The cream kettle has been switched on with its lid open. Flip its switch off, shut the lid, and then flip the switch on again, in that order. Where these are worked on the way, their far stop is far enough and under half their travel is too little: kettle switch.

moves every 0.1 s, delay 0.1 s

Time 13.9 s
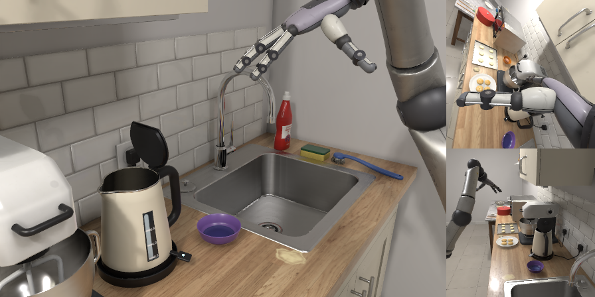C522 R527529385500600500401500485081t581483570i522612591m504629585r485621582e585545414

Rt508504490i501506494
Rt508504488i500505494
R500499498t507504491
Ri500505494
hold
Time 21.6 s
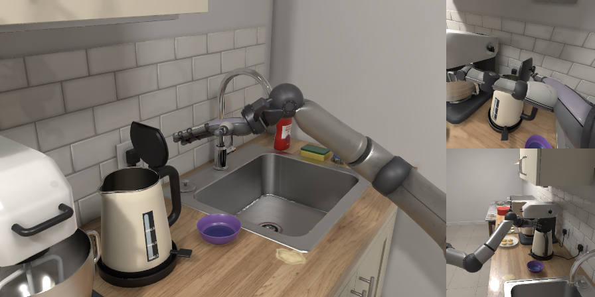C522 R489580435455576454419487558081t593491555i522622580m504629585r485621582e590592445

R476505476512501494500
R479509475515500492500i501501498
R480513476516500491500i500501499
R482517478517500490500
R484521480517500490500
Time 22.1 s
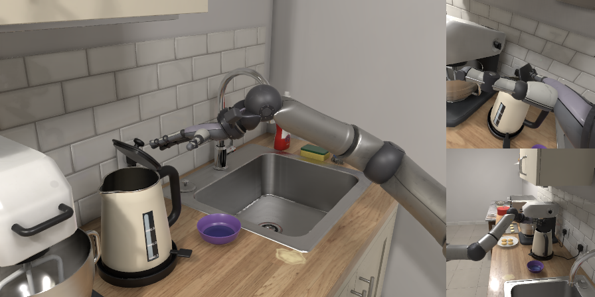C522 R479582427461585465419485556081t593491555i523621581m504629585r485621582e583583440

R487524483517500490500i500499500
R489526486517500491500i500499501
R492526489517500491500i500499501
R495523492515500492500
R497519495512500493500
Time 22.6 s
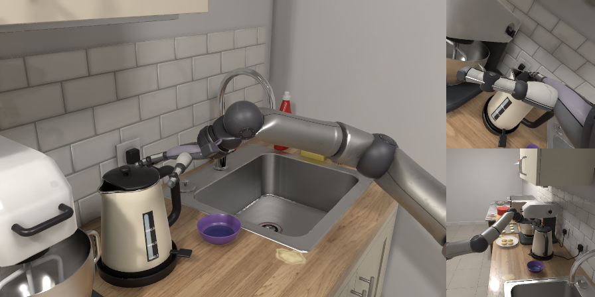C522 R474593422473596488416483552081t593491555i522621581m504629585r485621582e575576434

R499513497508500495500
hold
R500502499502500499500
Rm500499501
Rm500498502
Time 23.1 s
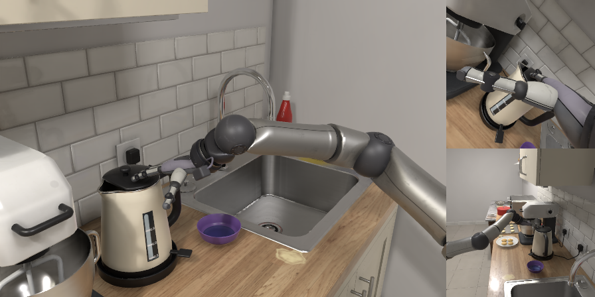C522 R473597421478598497416483551081t593491555i522621581m504630585r485622582e574576433

Rm500498503
R502498499m500498503
R510492498
R522486499m500497503
R539484499m500499500
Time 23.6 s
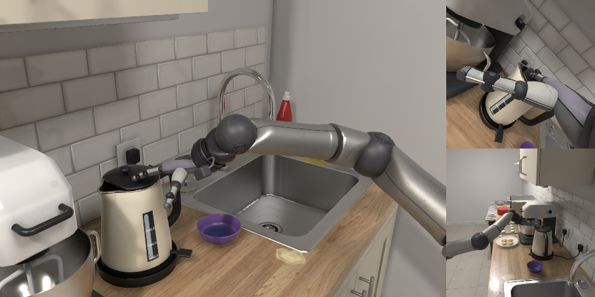C522 R475596421478598497416483551081t593491555i522621581m504627588r485622582e575576434

R553490499
R559505500500498499500m500502498
R556523501501497498500m500502498
R543542502501495497500m500501499
R529556503502493496500
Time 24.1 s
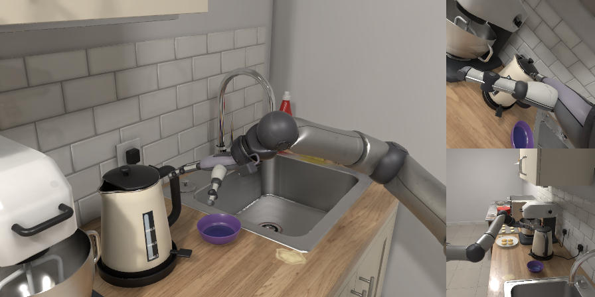C522 R493597422479598497415483549081t593491555i522621581m504629586r485622582e585584441

R517565503502492495500
R510569504502492495500
R506570504502492495500
R505567504502492495500
R504559503502493496500
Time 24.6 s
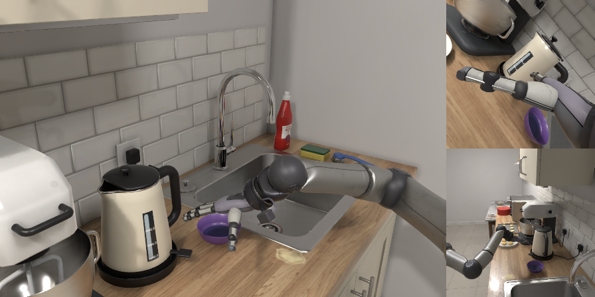C522 R500624424485599498409487539081t593491555i522621581m504629586r485622582e595603446

R503548503502495497500
R502536501501496498500
R502525500
R501519500
R501515500
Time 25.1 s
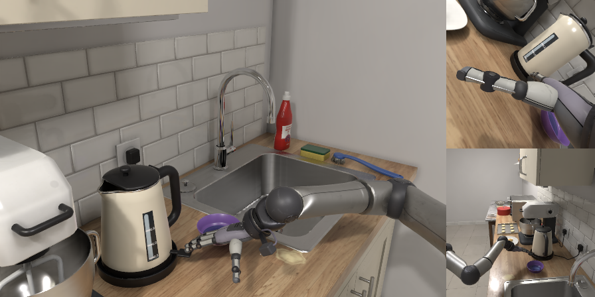C522 R501638425488599499406489534081t593491555i522621581m504629586r485622582e597607446

R500514499
R500514499
hold
R500506499m500499501
hold
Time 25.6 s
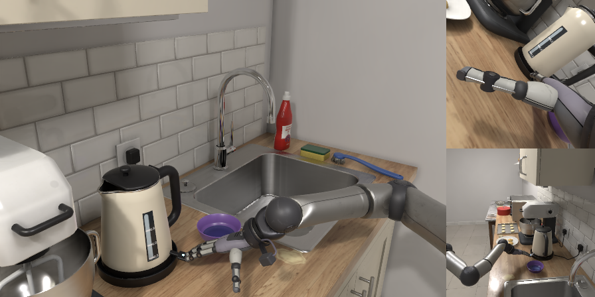C522 R501644425488599499406489534081t593491555i522621581m504629585r485622582e598608446

Rm500499502
hold
Rm499497504
R500498499m499496504
R503488498m499500500
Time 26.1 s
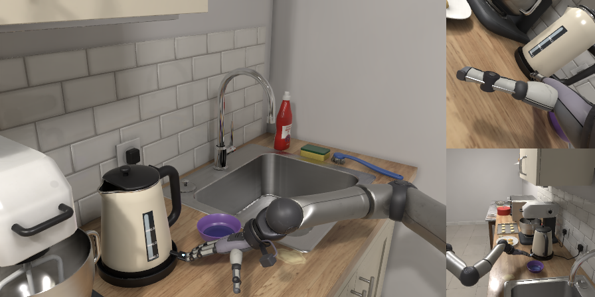C522 R501644425488599499406489534081t593491555i522621581m504629585r485622582e598609446

R509476496m499502497
R520463492e508505500
R532456487m501500500e514512500
R541455484m501498502
R545458483m501498502
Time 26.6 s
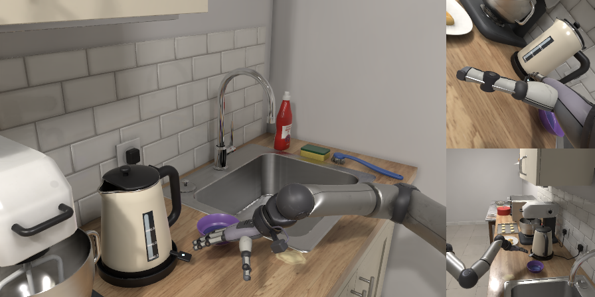C522 R507633423488599498406489534081t593491555i522621581m503630584r485622582e600610446

R541465485
R533473487
R521483492
R511491495
hold
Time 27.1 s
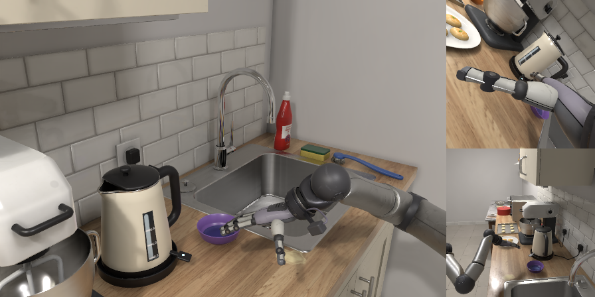C522 R520622418488599499406489534081t593491555i522621581m504629586r485622582e605616446

hold
hold
hold
hold
hold
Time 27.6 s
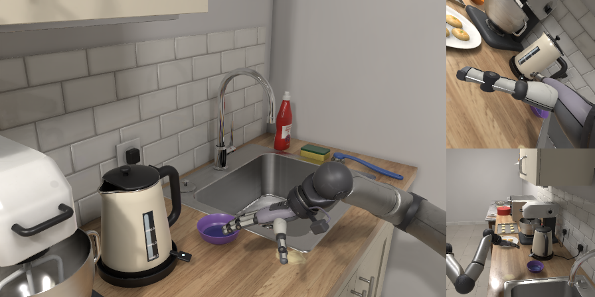C522 R521621418488599499406489534081t593491555i522621581m504629586r485622582e605616446

hold
hold
hold
hold
hold
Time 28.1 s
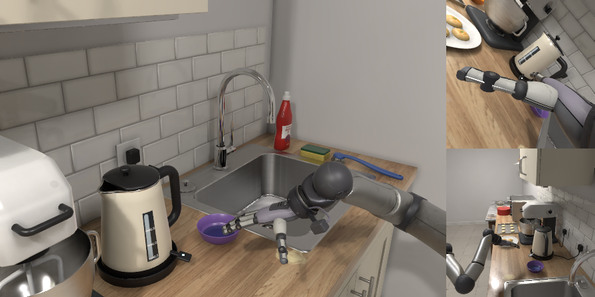C522 R521621418488599499406489534081t593491555i522621581m504629586r485622582e605616446

done
